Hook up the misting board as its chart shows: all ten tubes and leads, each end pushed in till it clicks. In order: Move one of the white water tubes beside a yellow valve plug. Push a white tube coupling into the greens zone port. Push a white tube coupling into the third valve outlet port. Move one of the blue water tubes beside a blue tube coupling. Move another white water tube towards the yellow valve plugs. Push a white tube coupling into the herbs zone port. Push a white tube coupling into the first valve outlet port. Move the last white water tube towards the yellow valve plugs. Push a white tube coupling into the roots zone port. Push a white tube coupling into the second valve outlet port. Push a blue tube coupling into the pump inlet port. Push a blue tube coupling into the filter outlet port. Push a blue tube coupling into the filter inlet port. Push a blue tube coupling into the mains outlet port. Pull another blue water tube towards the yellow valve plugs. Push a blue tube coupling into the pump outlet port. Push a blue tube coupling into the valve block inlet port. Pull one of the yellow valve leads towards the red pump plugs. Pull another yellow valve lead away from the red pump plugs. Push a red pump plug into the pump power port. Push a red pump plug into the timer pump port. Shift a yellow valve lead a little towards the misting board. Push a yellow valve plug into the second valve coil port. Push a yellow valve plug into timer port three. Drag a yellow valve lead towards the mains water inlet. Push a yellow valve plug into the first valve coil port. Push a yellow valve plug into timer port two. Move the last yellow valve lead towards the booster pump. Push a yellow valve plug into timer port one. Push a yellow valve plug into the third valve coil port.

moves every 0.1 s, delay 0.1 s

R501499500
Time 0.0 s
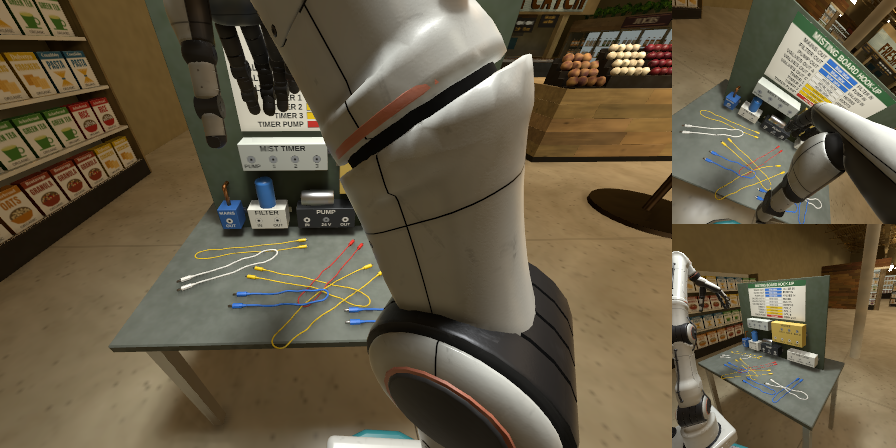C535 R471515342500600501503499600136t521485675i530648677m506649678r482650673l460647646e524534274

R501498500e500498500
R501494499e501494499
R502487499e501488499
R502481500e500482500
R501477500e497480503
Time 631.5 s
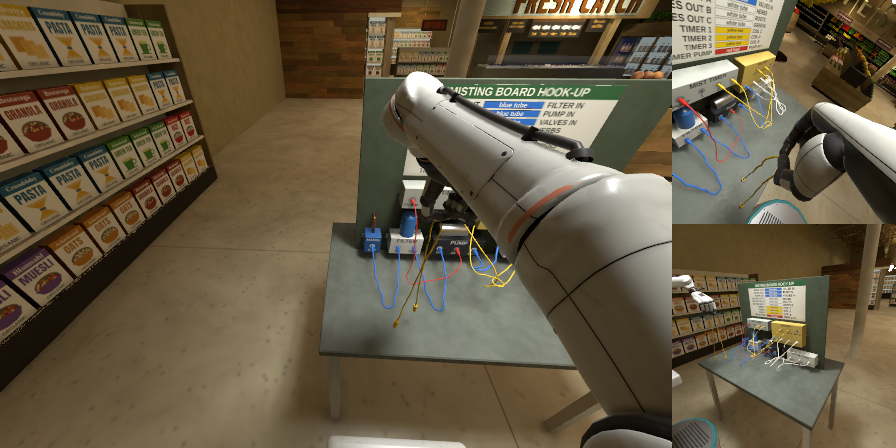C535 R569579370497599514599501512000t524557655i527573657m509564589r486562579l469559572e544532250

R548500498
R547500498
R547500499
R547500499
R548501499
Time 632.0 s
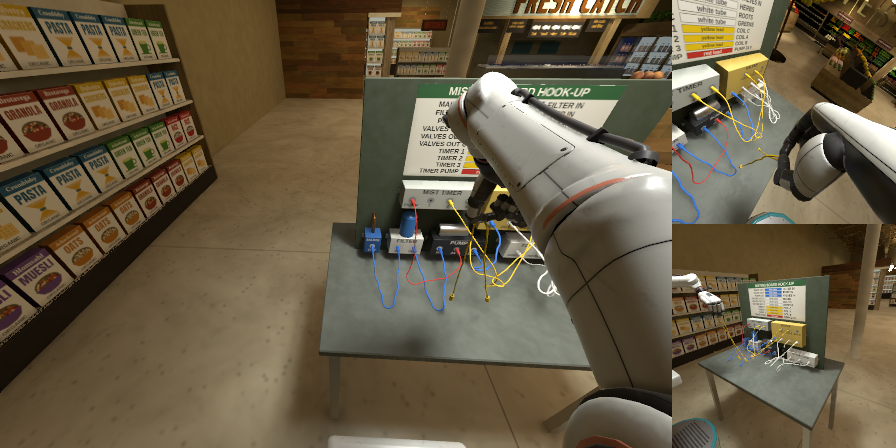C535 R594579369497599514599501512000t524557655i527573657m509564589r486562579l469559572e542531252

R548501500
R548502500
R548503500
R545503500
R540503501
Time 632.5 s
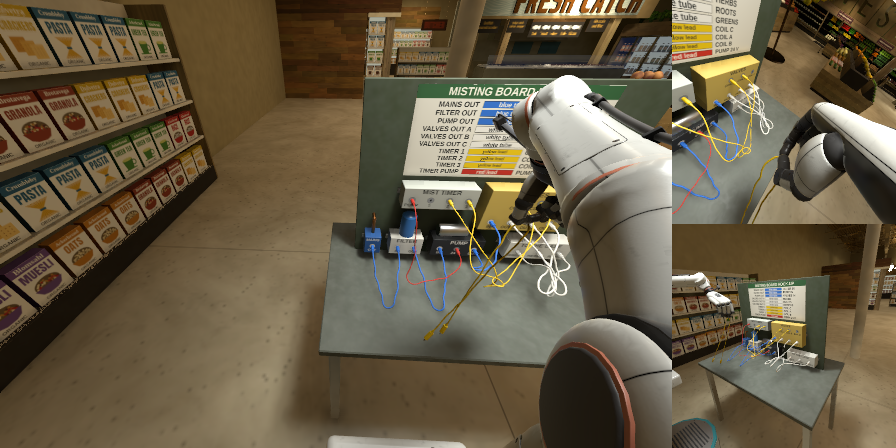C535 R619581369497599514599501512000t524557655i527573657m509564589r486562579l469559572e544531260

R535503501
R529503501
R523502501
R517502501
R510501500
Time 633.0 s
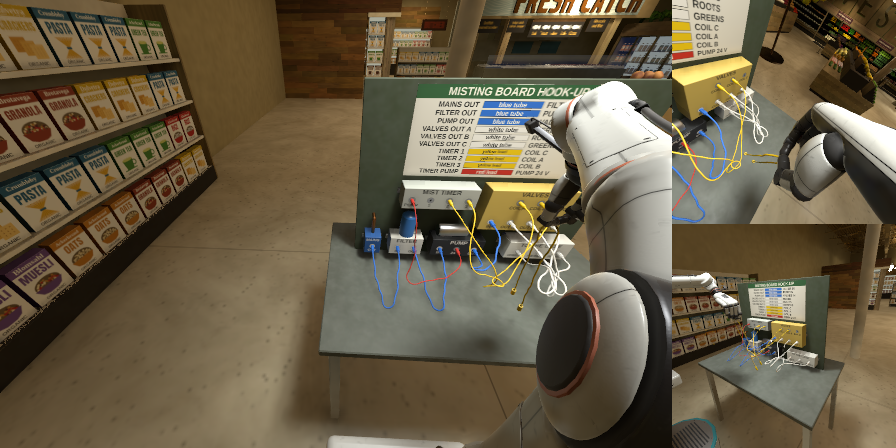C535 R633582370498599514599500512000t524557655i527573657m509564589r486562579l469559572e547531266

Rt503522487i504479485
R500499500t503518490i504483489m500500499
Rt502513493i503487492m500501498r500501498l500501499
Rt501512493i502488492m500500499r500501499
Rm500500501l501500500
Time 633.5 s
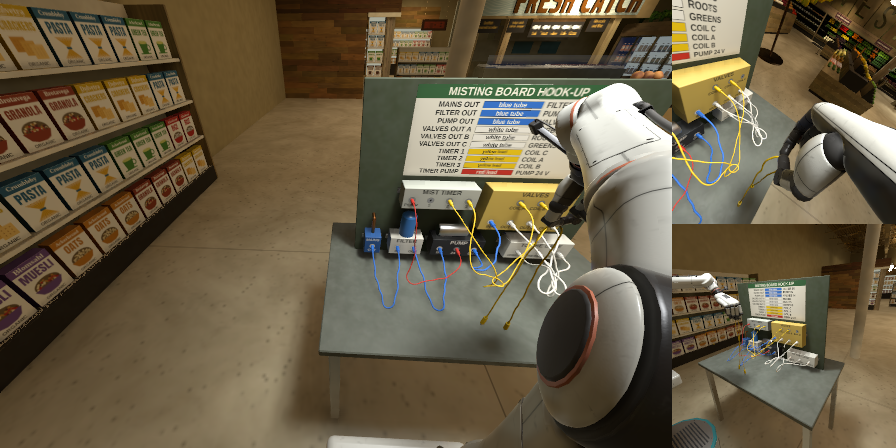C535 R634582370499599514599500512000t524557656i526573658m509565587r486562578l468560571e548532266

Rr500500501
R498500500l501499501
hold
hold
hold
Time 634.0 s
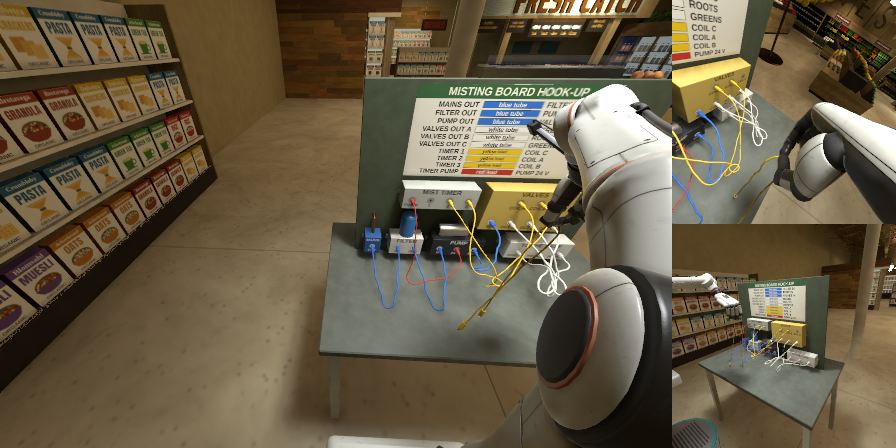C535 R634582371499599514599499512000t524557656i527573658m509564588r486562579l469559572e548531266

hold
hold
hold
hold
hold
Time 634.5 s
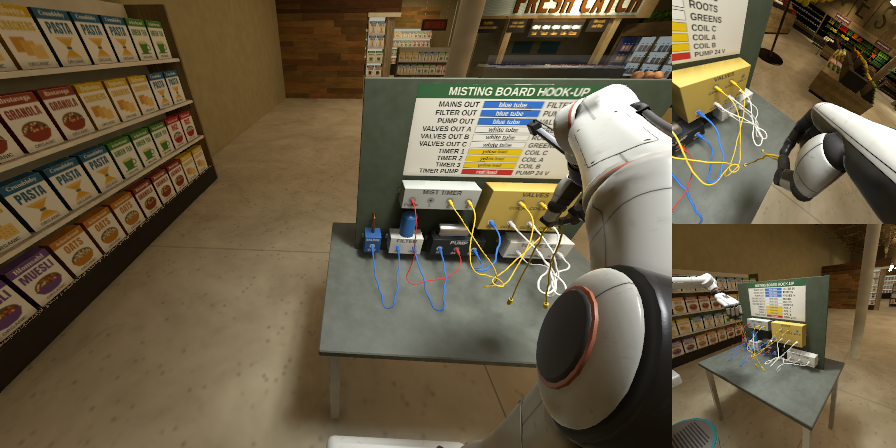C535 R634582371499599514599500512000t524557656i527573658m509564588r486562579l469559572e548531266

hold
hold
hold
hold
hold
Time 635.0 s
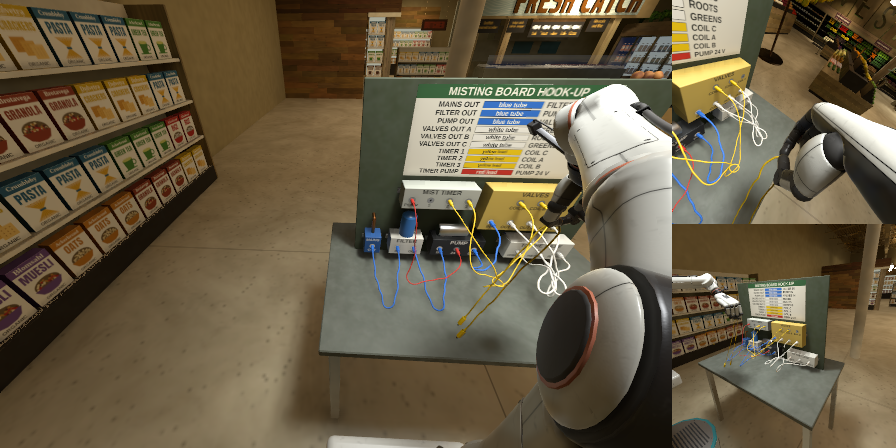C535 R634582371499599514599500512000t524557656i527573658m509564588r486562579l469559572e548531266

hold
hold
hold
hold
hold
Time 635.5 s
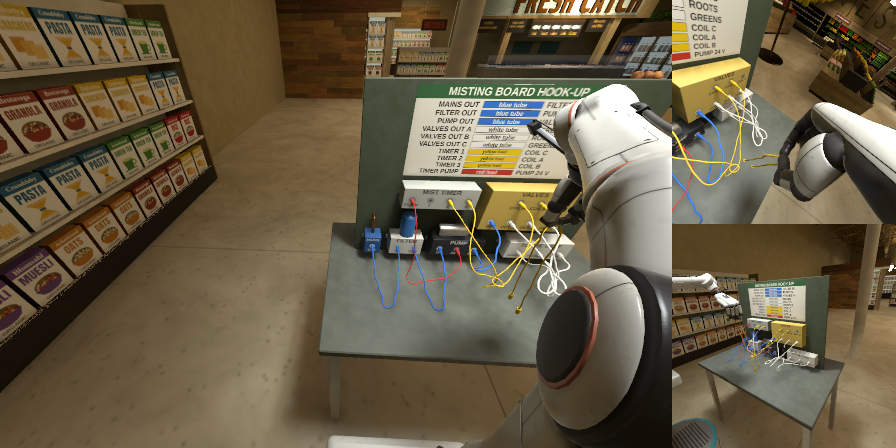C535 R634582371499599514599500512000t524557656i527573658m509564588r486562579l469559572e548531266

hold
hold
hold
hold
hold
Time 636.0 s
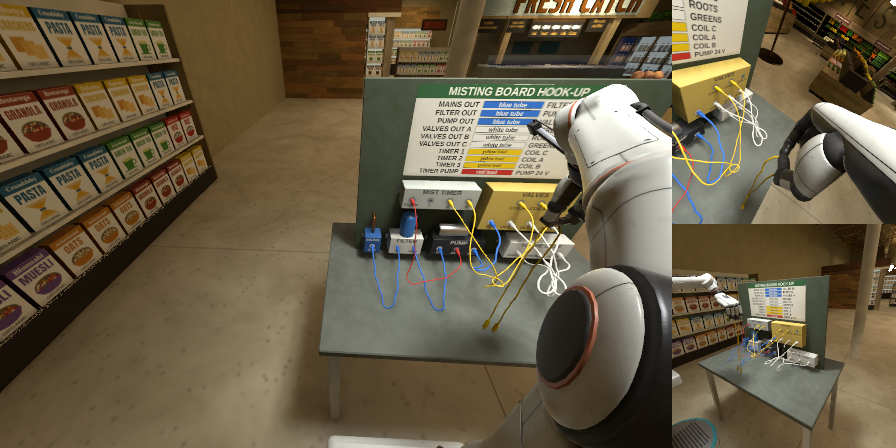C535 R634582371499599514599500512000t524557656i527573658m509564588r486562579l469559572e548531266

hold
hold
hold
hold
R497505495
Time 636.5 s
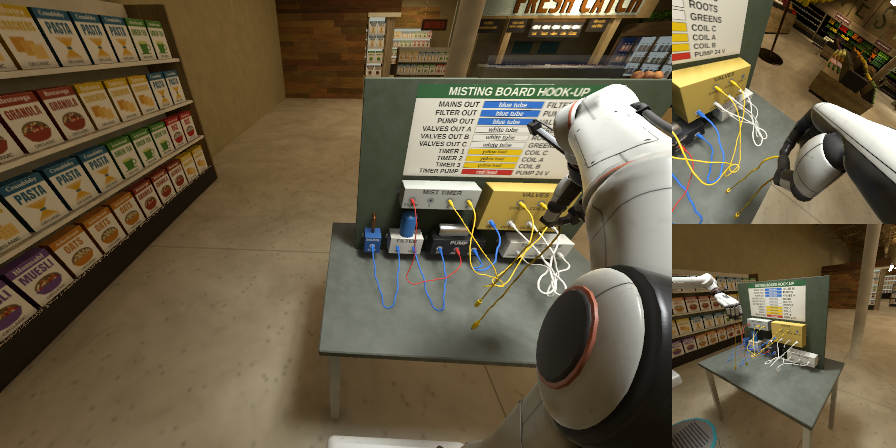C535 R634582371499599514599500512000t524557656i527573658m509564588r486562579l469559572e548531266

R493511491
R489515488
R484516487
R478517488
R472517490t502513493i503487492r499500500
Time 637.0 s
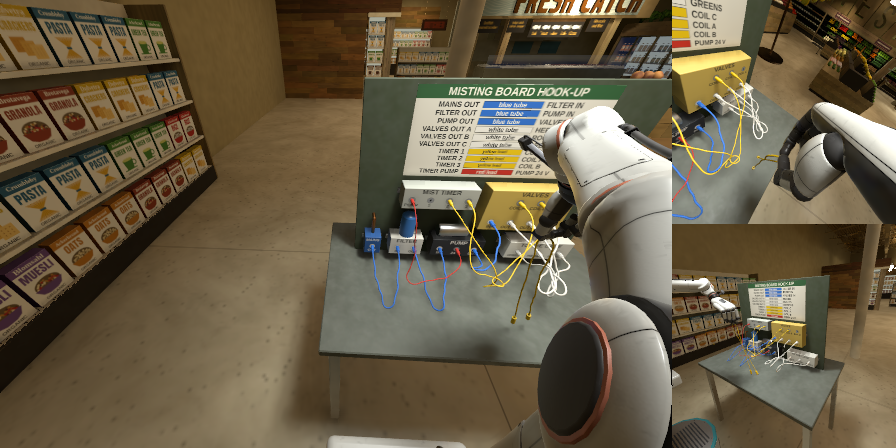C535 R627591365499599514599499512000t524557656i527573658m509564588r486562579l469559572e543531259

R465516494t502512493i503488492
R460515497t502513493i503487492
R457513500t501516491i502485490
R456512502t501518490i501483488
R457511503t503520488i504481486
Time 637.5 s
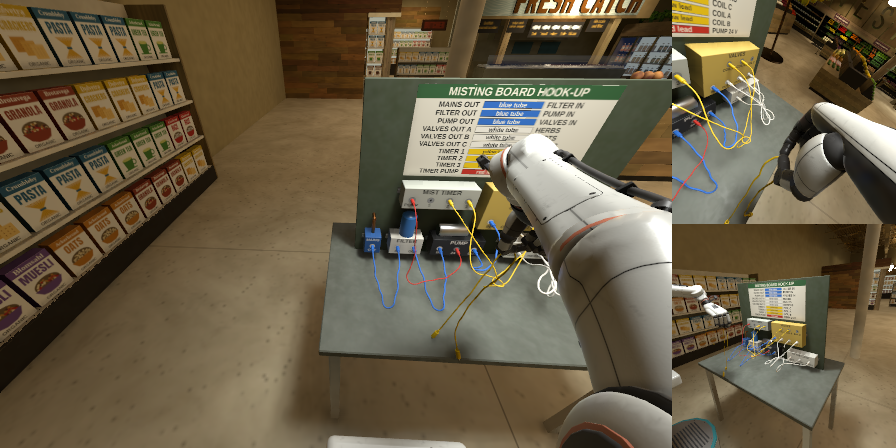C535 R606599364500599515599498511000t524557656i527573658m509565588r485562579l468559572e540532249

R457513502t504522487i505479485
R458515501t504524485i505477483
R458517501
R459519501
R460521500
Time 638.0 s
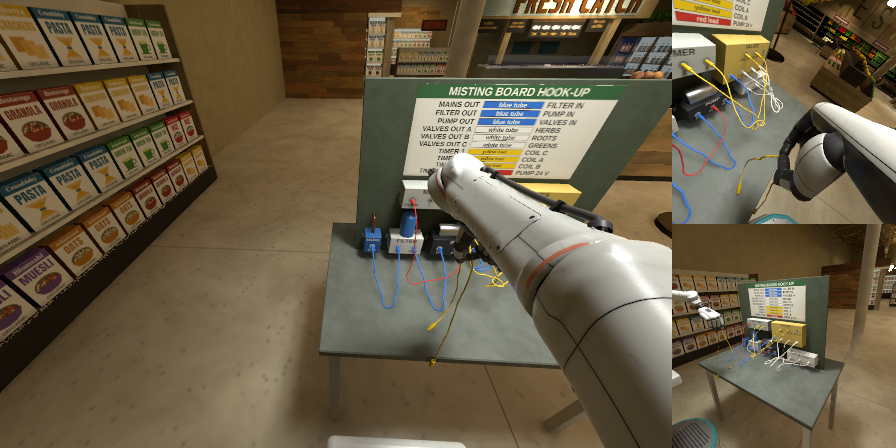C535 R583608364500599515599498511000t524557655i527573657m509565588r485562579l468559572e542532245

R462522500
R462524501
R463526501
R464528501
R466529501
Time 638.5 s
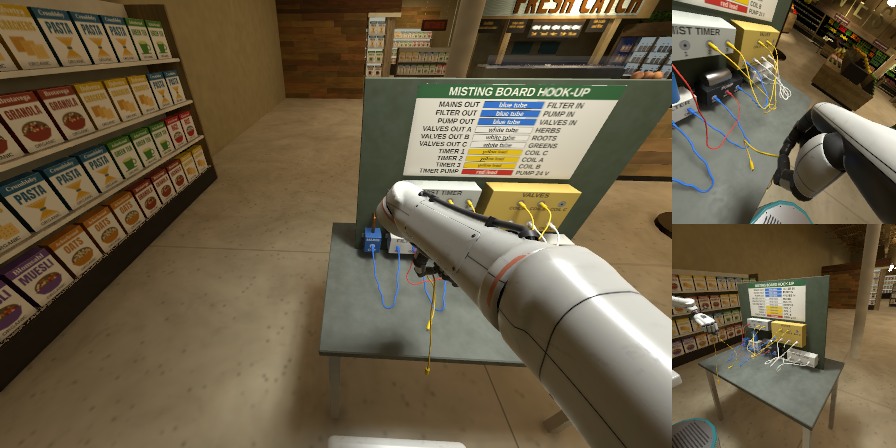C535 R562621365500599515599499511000t524557655i527573657m509565588r485562579l468559572e545532248

R467531501
R469532501
R470534500
R472535500
R474536501
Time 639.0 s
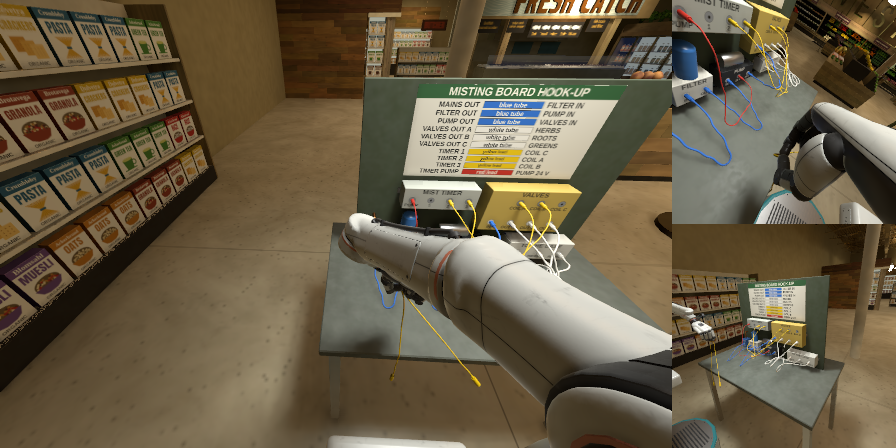C535 R545639365499599514599499511000t524557655i527573657m509565588r485562579l468559572e544531260

R476537500
R478539500
R480539500
R482540500
R484541500
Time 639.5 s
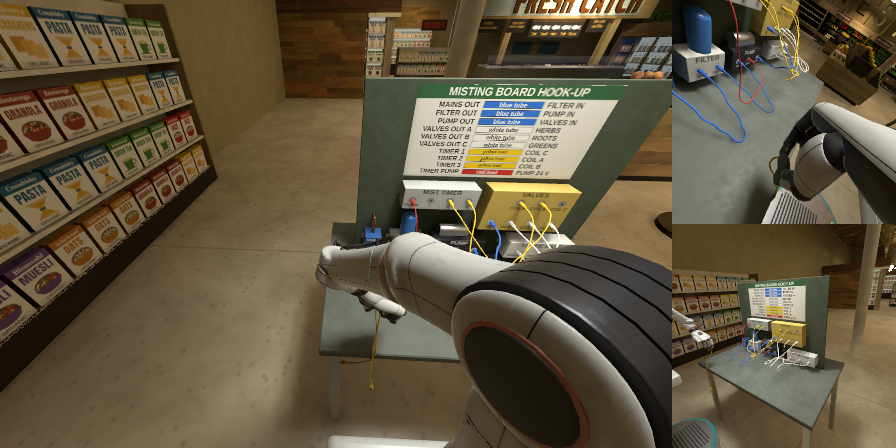C535 R533660365499599514599499512000t524557655i527573657m509565588r485562579l468559572e536533275

R486543500
R489543500
R491543500
R494538500
R496532500
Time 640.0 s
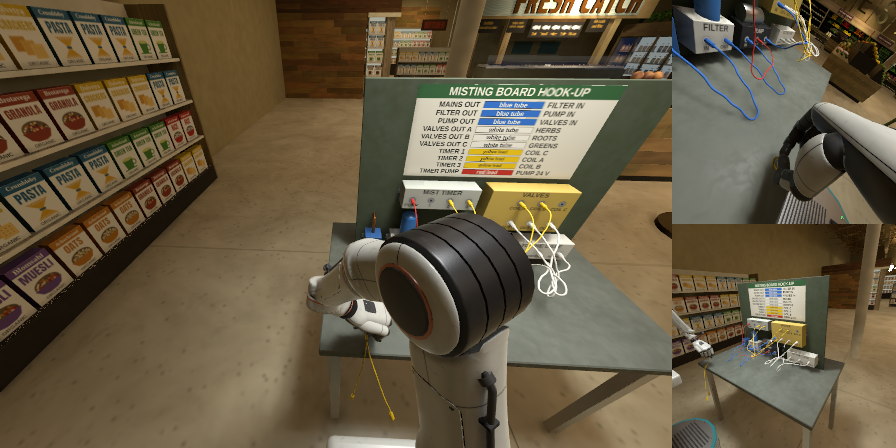C535 R527684365499599514599500511000t524557655i527573657m509565588r485562579l468559572e526539292

R498526499
R499522499
R500517500
R500514500t504523486i505478484
R501507499t503519489i504482488m500500499r500500499l500501499
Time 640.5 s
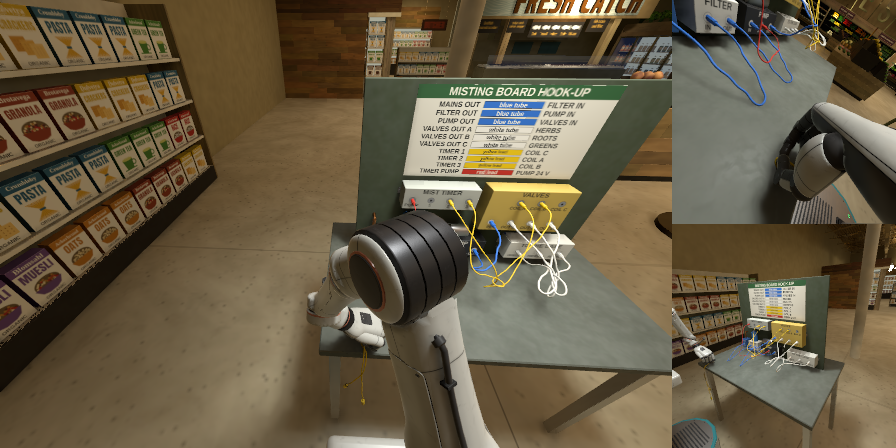C535 R526696365498599514599500512000t524557655i527573658m509565588r485562579l468559572e521545301

R501501499t502514492i503486491m500501498r500501498
Rt502512493i503488492m500500499r500501499
Rm500500501
Rr500500501l501499501
Rr500499501
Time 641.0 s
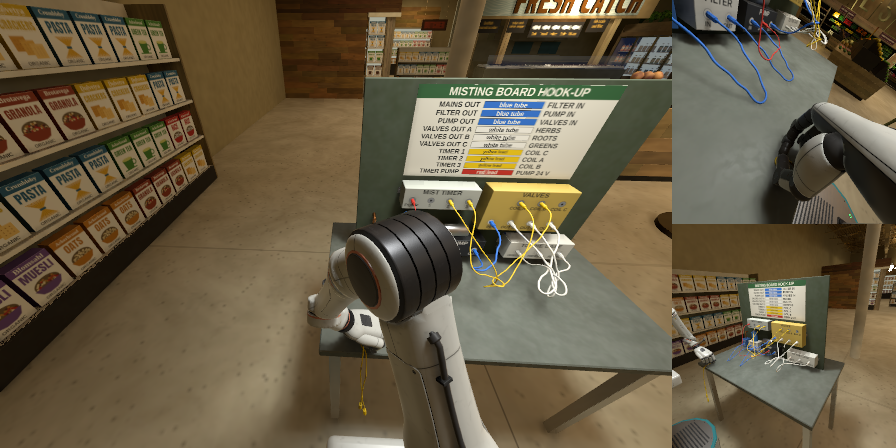C535 R526696365498599514599500512000t526557656i529573658m509565588r486562578l468560571e521545301

R501500500m500499501
R502500500
hold
hold
hold
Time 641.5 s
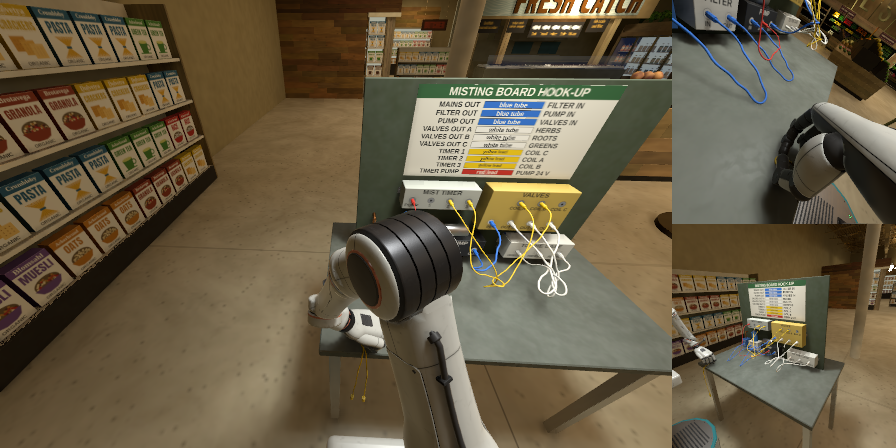C535 R526696365498599514599500512000t526557656i529573658m509564589r486561579l468559572e521545301

hold
hold
hold
hold
hold
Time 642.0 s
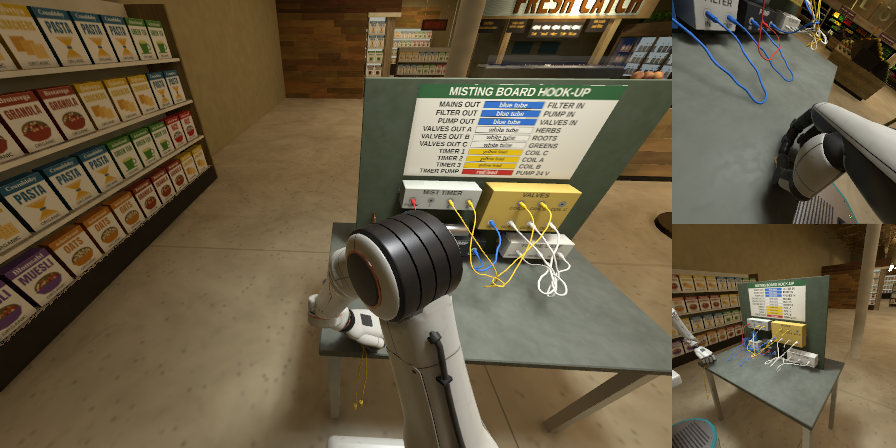C535 R526696365498599514599500512000t526557656i529573658m509564589r486561579l468559572e521545301

R500492499
R500483498
R500473498
R500467499t500513493i500487492
R499461499t500516491i500485490
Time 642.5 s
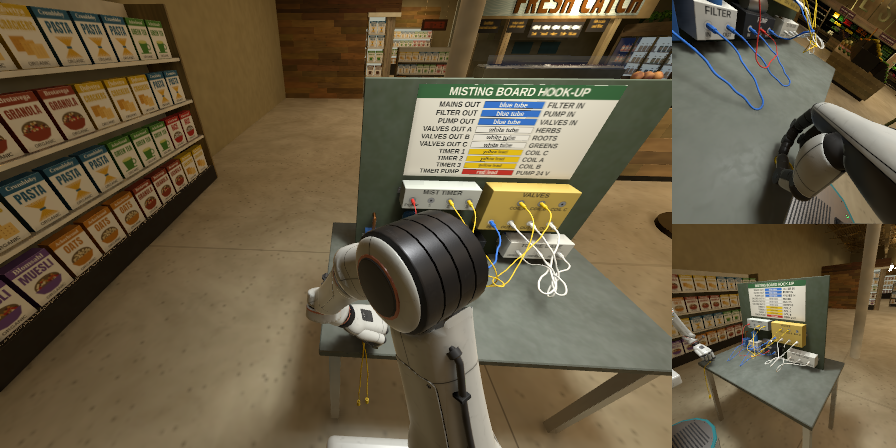C535 R526685365498599514599500512000t526557656i528573658m509564589r486561579l468559572e525540293

R499457500t501518490i502483488
R500455502t502520488i503481486
R500454503t503522487i504479485
R500455504t504524485i505477483
R500455505
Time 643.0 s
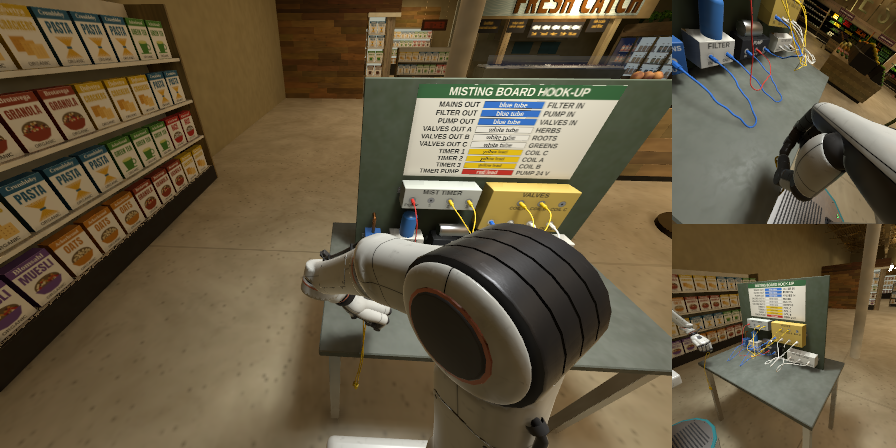C535 R525661366498599514599501512000t524557655i527573657m509564589r486561579l468559572e533534278

R500456506
R499455508
R499456510
R499457512
R498458515
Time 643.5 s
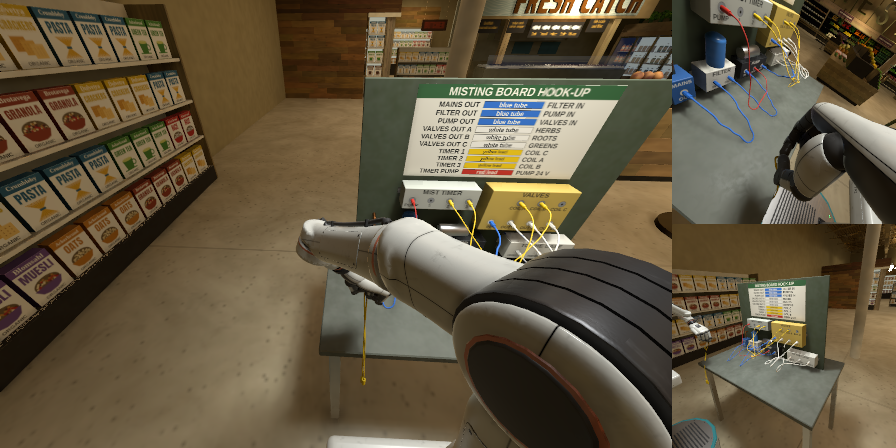C535 R525638370498599514599501512000t524557655i527573657m509564589r486561579l468559572e538532270

R498459519
R498462524
R498466528
R498469533
R498474536
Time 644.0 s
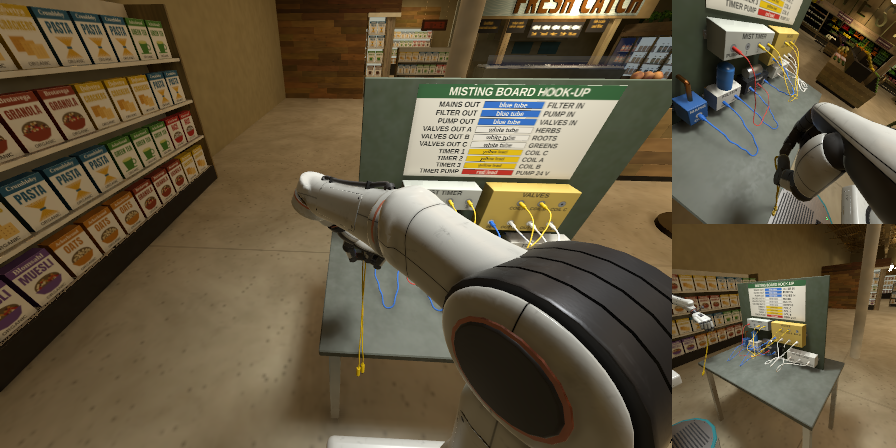C535 R523618384498599514599500512000t524557655i527573657m509564589r486561579l468559572e536533276

R499479539
R500483540
R501487537
R502495532
R502499527
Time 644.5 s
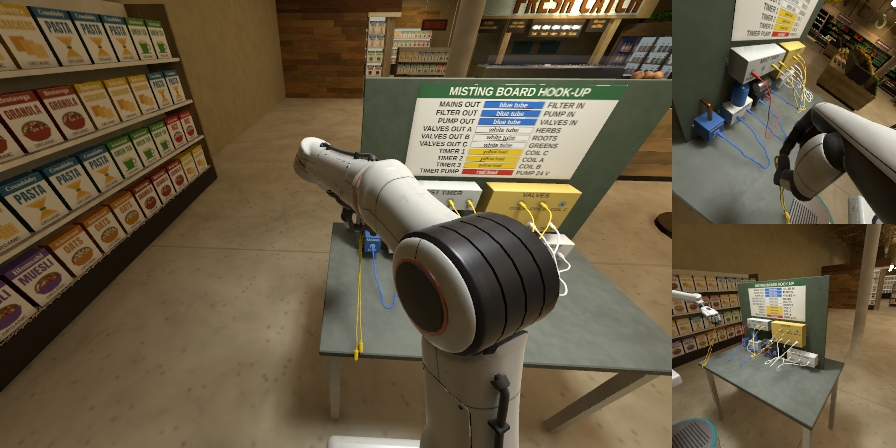C535 R522610404498599513599500511000t524557656i527573658m509564589r486561579l468559572e530538292

R502501523
R502502517
R502501513
R501500506
Rt503521488i504480486m500500499
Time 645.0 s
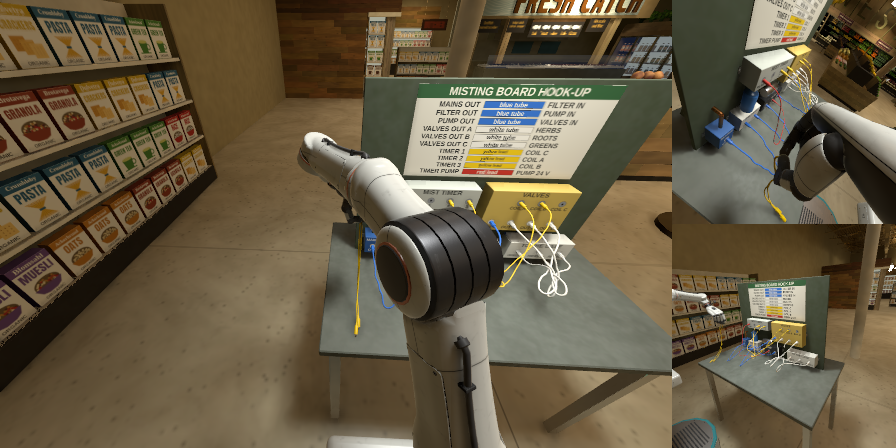C535 R523611413498599513599500512000t524557656i527573658m509564589r486561579l468559572e528542299

Rt502517490i503484489m500501498r500501498l500501499
R501499499t501512493i502488492
Rt501512493r500501499l501500500
Rm500500501r500500501
hold
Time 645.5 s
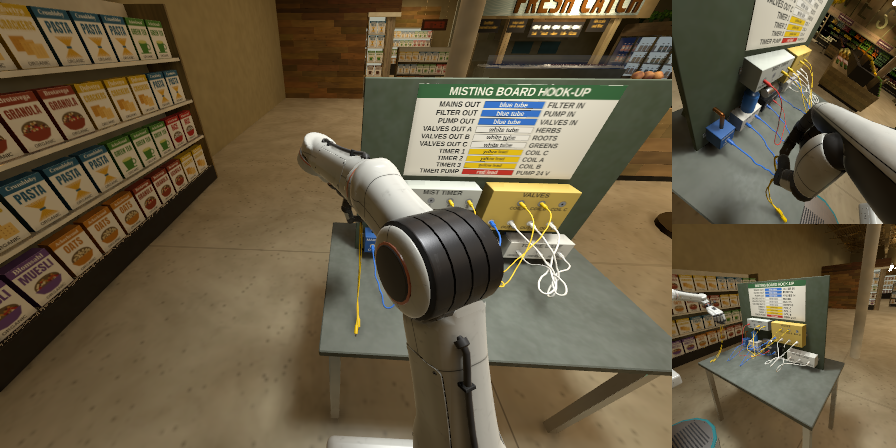C535 R523611413498599514599500512000t524557656i527573658m509565587r486562578l468560571e528542299

Rl501500501
R501497496
R500494490
R500490483m500499501
R500486478
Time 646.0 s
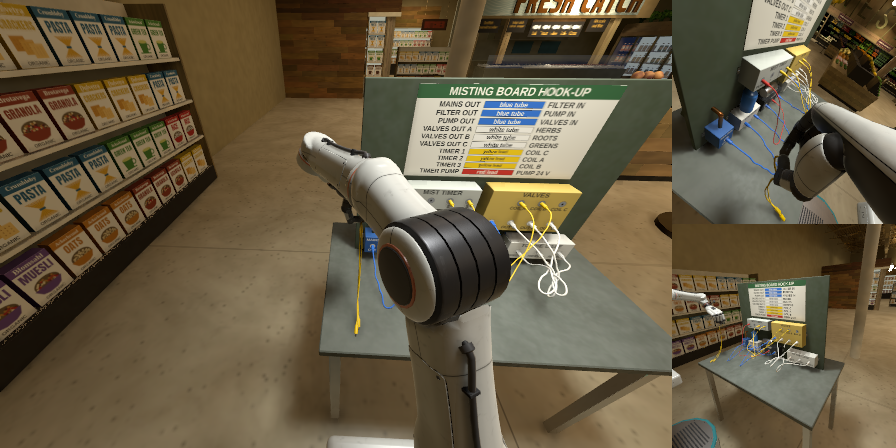C535 R522609409498599514599500512000t524557656i527573658m509564588r486562579l469560572e529540295

R500484474t502514492i503487491
R500482471t502516491i503484490
R500481470t503518490i504482488
R500479470t503520488i504480486
R501477472t503523486i504479484
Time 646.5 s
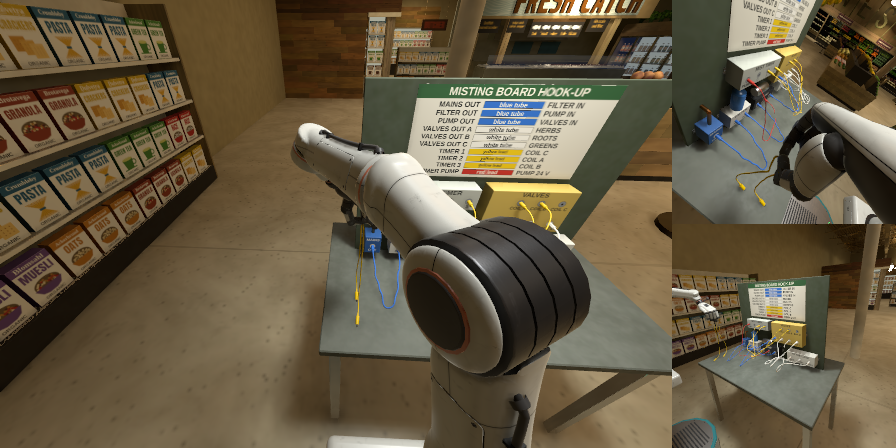C535 R522600395498599515599500512000t525557656i527573658m509564589r486562579l469560572e533535282

R501475473t504525485i505477483
R501475477
R501477482
R502479487
R502481491
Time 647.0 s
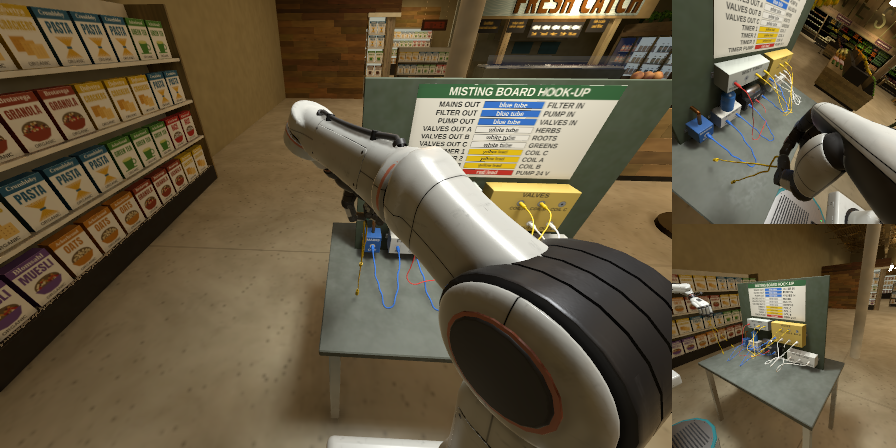C535 R522587384498599515599500512000t524557656i527573658m509564589r486562579l469560572e537532273

R501484493
R501487495t504523486i505478484
R501491497t503519489i504481487m500501499r499500499l500500499
Rt502515491i503485490m500501498r499501498
Rt502512493i503488492
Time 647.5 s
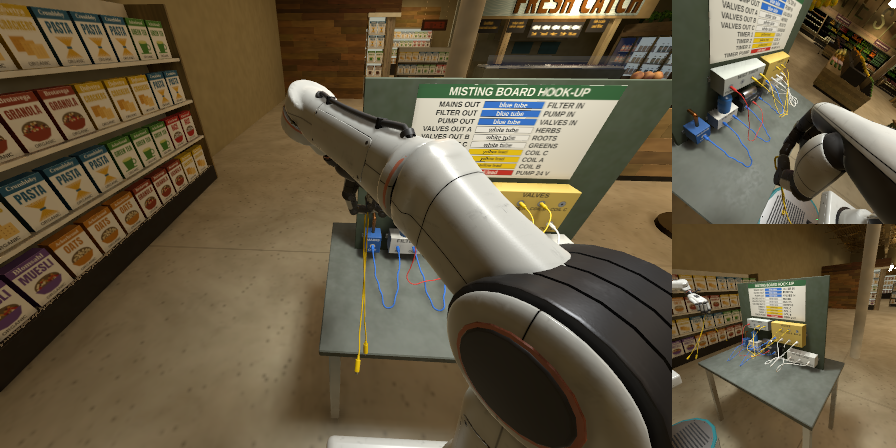C535 R523582382498599514599500512000t525557656i527573658m509565588r485562578l468560571e537532272

Rm499500500r500499500l501500500
R502499499m500500501r500499501l501500501
hold
hold
Rm500499501
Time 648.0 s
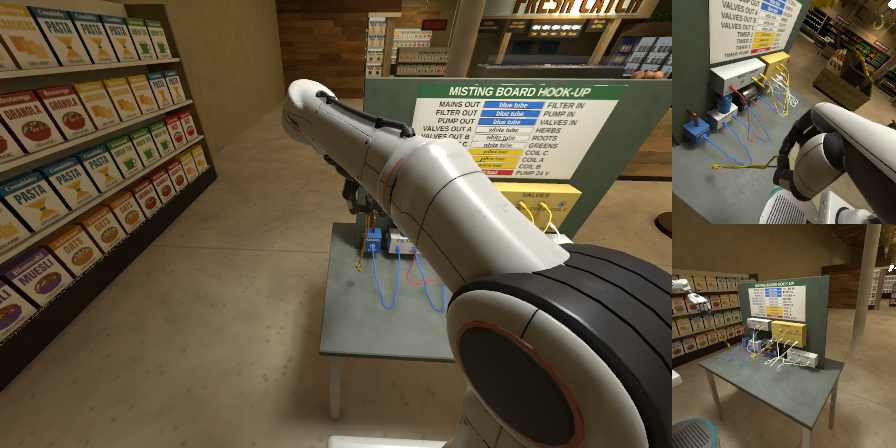C535 R523582382498599514599500512000t525557656i528573658m509565588r485561579l468560572e537532272

R502499499
hold
hold
hold
hold
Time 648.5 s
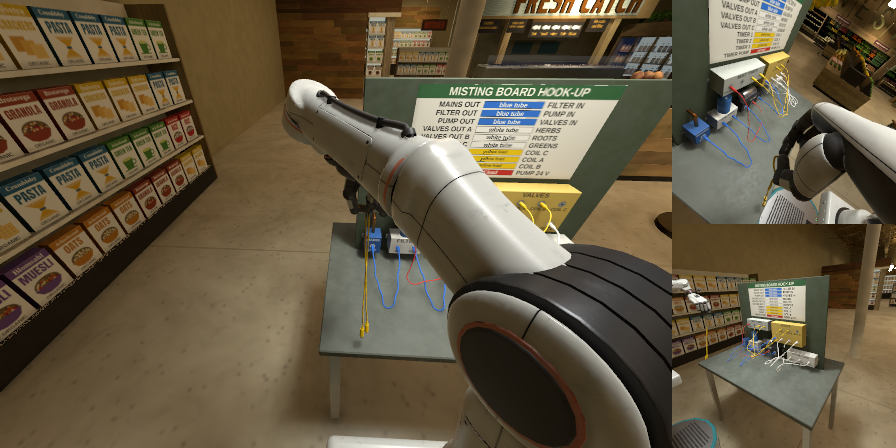C535 R523582382498599514599500512000t525557656i528573658m509564589r485561579l468560572e537532272

hold
hold
hold
hold
hold
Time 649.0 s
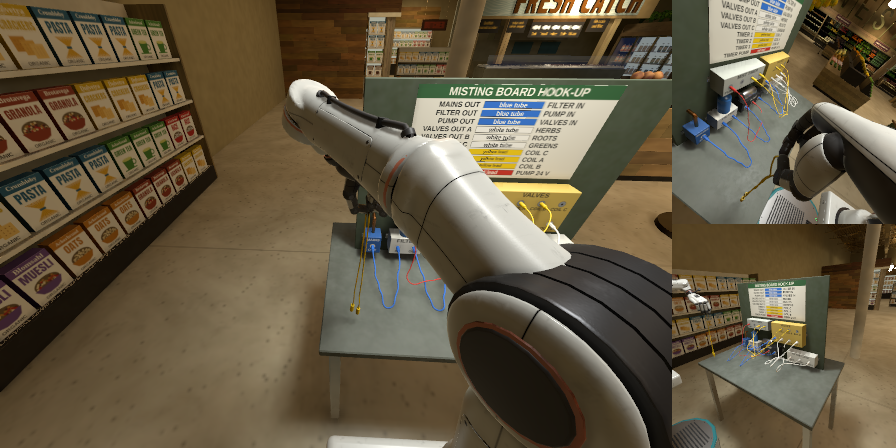C535 R523582382498599514599500512000t525557656i528573658m509564589r485561579l468560572e537532272

hold
hold
hold
hold
hold
